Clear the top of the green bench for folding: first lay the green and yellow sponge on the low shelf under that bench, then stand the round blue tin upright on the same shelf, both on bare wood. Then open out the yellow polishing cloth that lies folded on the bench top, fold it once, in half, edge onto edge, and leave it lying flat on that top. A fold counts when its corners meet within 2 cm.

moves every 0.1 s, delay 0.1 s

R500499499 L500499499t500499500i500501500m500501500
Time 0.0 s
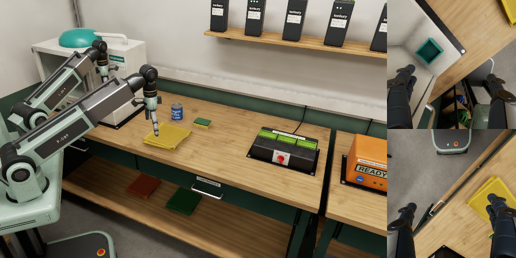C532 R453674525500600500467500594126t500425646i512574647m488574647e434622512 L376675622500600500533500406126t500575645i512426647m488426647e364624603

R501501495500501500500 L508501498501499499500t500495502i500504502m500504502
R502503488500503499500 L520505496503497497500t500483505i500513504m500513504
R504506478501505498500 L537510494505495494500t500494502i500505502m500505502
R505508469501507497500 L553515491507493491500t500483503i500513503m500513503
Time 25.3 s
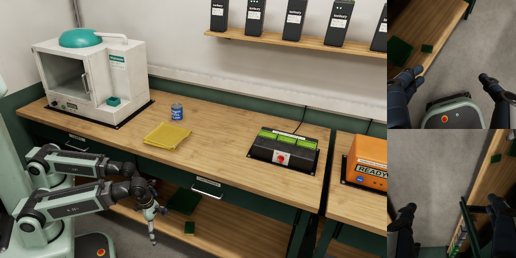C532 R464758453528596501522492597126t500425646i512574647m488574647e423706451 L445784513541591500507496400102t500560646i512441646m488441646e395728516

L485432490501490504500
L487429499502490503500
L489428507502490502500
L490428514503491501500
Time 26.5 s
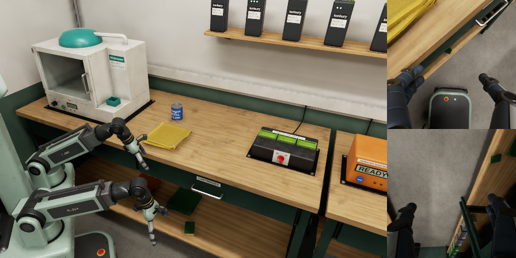C532 R464758453528596502522492597126t500425646i512574647m488574647e423706451 L439724533538591517536503407102t500560646i512441646m488441646e394681524

L509469566502493498500
L511475568502493497500
L511479570502493497500
L512483571502494497500
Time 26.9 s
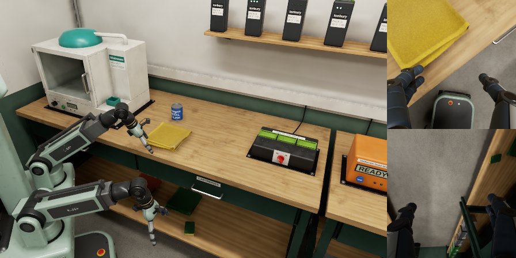C532 R464758453528596502522492597126t500425646i512574647m488574647e423706451 L442716554539590521543503410102t500560646i512441646m488441646e397674538

L513485572502494497500
L514488572502494497500
L514490573502494497500
L514492573502494496500
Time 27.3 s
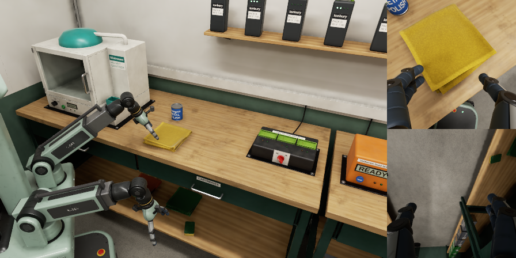C532 R464758453528596502522492597126t500425646i512574647m488574647e423706451 L445712573539589525548503412102t500560646i512441646m488441646e400671550

L515493572502495496500
L516494572502495496500
L517495572502496496500
L518497572502496496500
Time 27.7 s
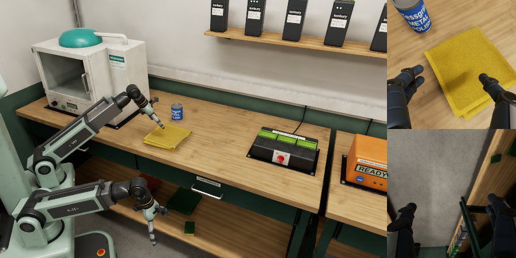C532 R464758453528596502522492597126t500425646i512574647m488574647e423706451 L450710596541587528553503415102t500560646i512441646m488441646e404670567

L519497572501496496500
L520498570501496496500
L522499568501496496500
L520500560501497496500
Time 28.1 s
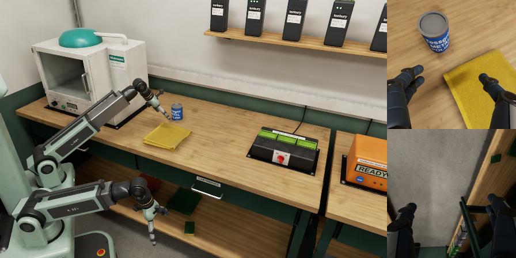C532 R464758453528596502522492597126t500425646i512574647m488574647e423706451 L456709621544584531557501418102t500560646i512441646m488441646e411669590

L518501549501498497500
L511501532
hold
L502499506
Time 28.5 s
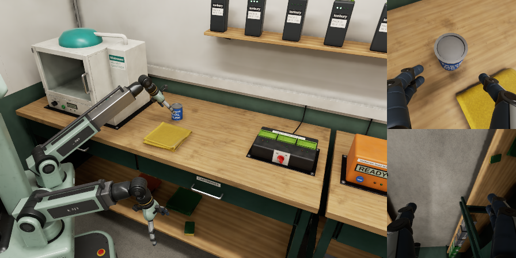C532 R464758453528596501522492597126t500425646i512574647m488574647e423706451 L460710633545583532558500419102t500560646i512441646m488441646e414669599

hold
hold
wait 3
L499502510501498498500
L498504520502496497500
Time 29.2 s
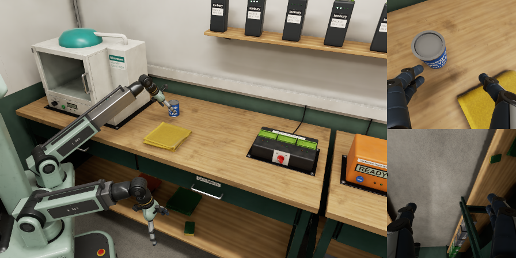C532 R464758453528596501522492597126t500425646i512574647m488574647e423706451 L461709634545583533558500419102t500560646i512441646m488441646e415669601

L499509533503495496500
L503512539503495496500
L509515540503496496500
L515517535502497497500t500494500i500505500m500506500
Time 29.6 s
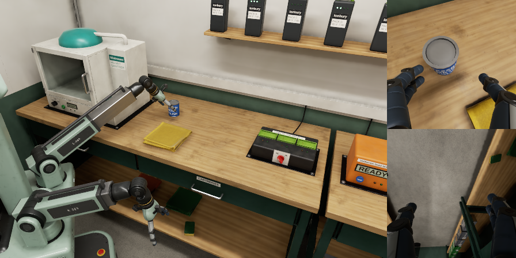C532 R464758453528596501522492597126t500425646i512574647m488574647e423706451 L461713645547580538562500422102t500560646i512441646m488441646e415674608

L518517528
L519515522i500505500m500506500
L516511516i500503500
L513507511
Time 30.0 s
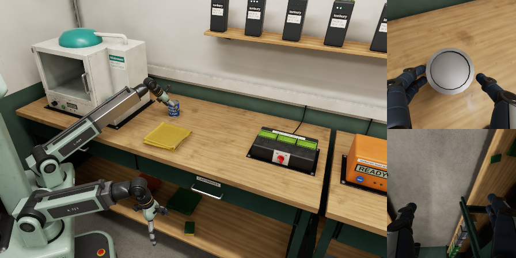C532 R464758453528596501522492597126t500425646i512574647m488574647e423706451 L467718653548579539564500423090t500554646i512446646m488447646e420678614

L508504507t500502500
Lt500497500i500505500m500504500
Lt500498500i500501500m500500501
Lt500495500i500504500m500505500
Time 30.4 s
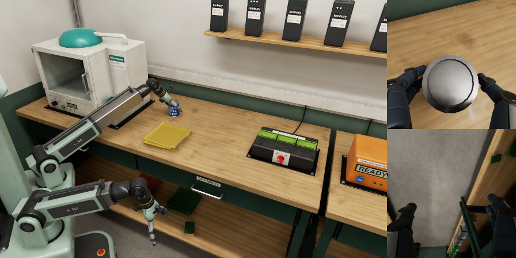C532 R464758453528596501522492597126t500425646i512574647m488574647e423706451 L469719655548579539564500423087t500554646i512449646m488450646e422679616

Li500505500m500505500
Lt500490500i500512500m500512500
Lt500490500i500513500m500512500
Lt500491500i500511500m500511500
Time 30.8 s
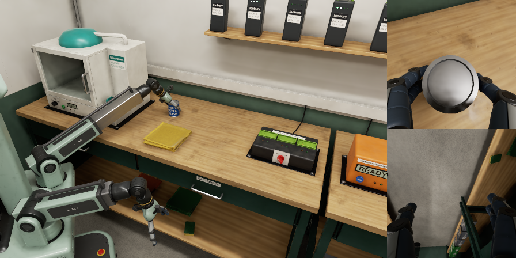C532 R464758453528596501522492597126t500425646i512574647m488574647e423706451 L469719655548579539564500423068t500544646i512459646m488458647e422679616

Lt500494500i500505500m500498500
Lt500503500i500501500m500502500
Lt500497499i500504499m500507499
Lt500491499i500510499m500514499
Lt500488499i500510499
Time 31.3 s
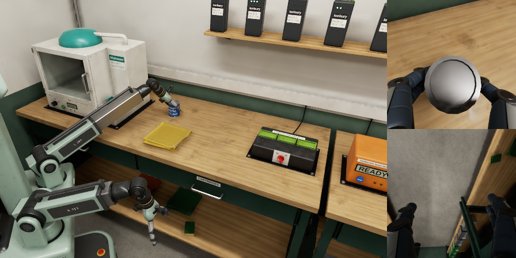C532 R464758453528596501522492597126t500425646i512574647m488574647e423706451 L469719655548579539564500423064t500543646i512465646m488460647e422679616

Lt500484498i500513498m500516498
Lt500483498
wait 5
L499498500
hold
hold
L496488496
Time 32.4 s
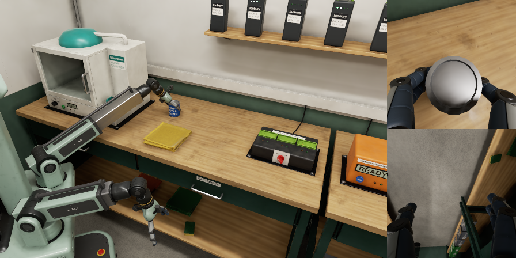C532 R464758453528596501522492597126t500425646i512574647m488574647e423706451 L469719655548579539564500423061t500543645i512467646m488462647e422679616

L492477493
L489467491
L488463488
L489469481
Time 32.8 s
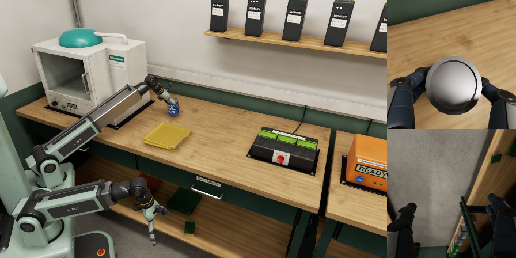C532 R464758453528596501522492597126t500425646i512574647m488574647e423706451 L467713653548579539564500423061t500543645i512467646m488462647e420675615

L491476470
L491482456499499501500
L490484445498499502500
L489484436
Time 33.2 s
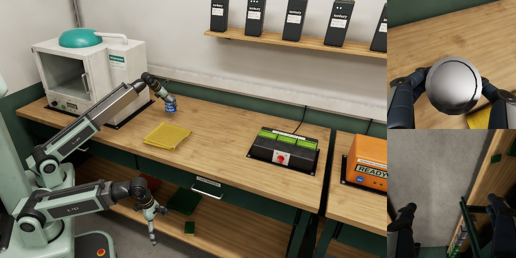C532 R464758453528596501522492597126t500425646i512574647m488574647e423706451 L463705642547579539564500423061t500543645i512467646m488462647e417667604

L488484431498500502500
L488485429498500502500
L487487428497500502500
L487489429
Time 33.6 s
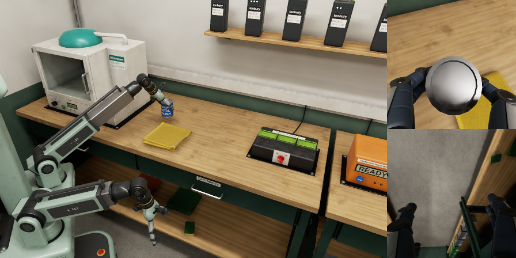C532 R464758453528596501522492597126t500425646i512574647m488574647e423706451 L460702623545581538564500423061t500543646i512467646m488462647e414665591

L486492429497501501500
L486493429497501501500
L485495428497501502500
L485497428
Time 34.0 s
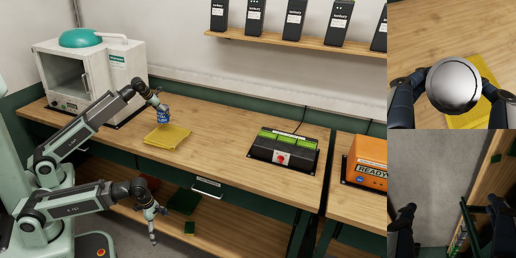C532 R464758453528596501522492597126t500425646i512574647m488574647e423706451 L457699600545582535564498423061t500543646i512467646m488462647e410663572

L485499428497500502500
L485501429
L484503429497501502500
L484507430
